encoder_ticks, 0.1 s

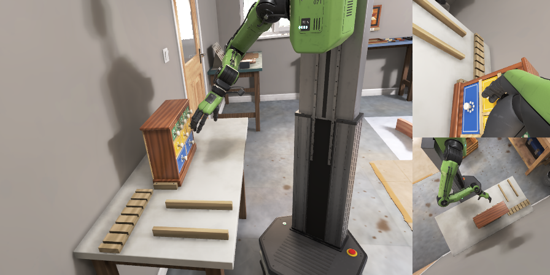R joints -38 51 134 -68 35, 298 -360 218, -6 -39 -92, 100 -2 -6, 96, tips 16 -12 123, 21 106 124, 3 107 125, -13 107 122. Torso joints 885. Base. Camera 1088 387 663, -65 -63 -42, -65 75 -11
1614,2623,3571,1269,2444,96,16,-12,123,21,106,124,3,107,125,-13,107,122,885,0,0,2048

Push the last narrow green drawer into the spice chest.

1638,2585,3579,1212,2524,96,16,-12,124,21,106,124,4,107,125,-13,106,122,885,0,0,2048
